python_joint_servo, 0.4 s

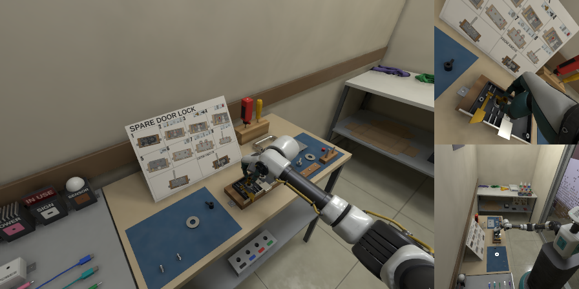R joints 19 47 81 41 -64 8, 508 -555 866, 0 1 -100, 97 -25 0, 5, tips 15 33 124, 15 61 125, 7 45 63, -10 42 56, -22 42 51. Torso joints 338. Base. Camera 234 -66 1452, 52 -59 -61, -76 -65 -3
arm.servo_j([0.330, 0.824, 1.416, 0.710, -1.110, 0.147])
arm.gripper.move(0.005)
arm.move_thumb(0.015, 0.033, 0.124)
arm.move_index(0.015, 0.061, 0.125)
arm.move_middle(0.007, 0.045, 0.063)
arm.move_ring(-0.010, 0.042, 0.056)
arm.move_little(-0.022, 0.042, 0.051)
torso.move(0.338)
base.move(0.000, 0.000, 0.000)

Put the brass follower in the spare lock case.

arm.servo_j([0.329, 0.817, 1.397, 0.728, -1.091, 0.122])
arm.gripper.move(0.000)
arm.move_thumb(0.016, 0.042, 0.121)
arm.move_index(0.018, 0.051, 0.122)
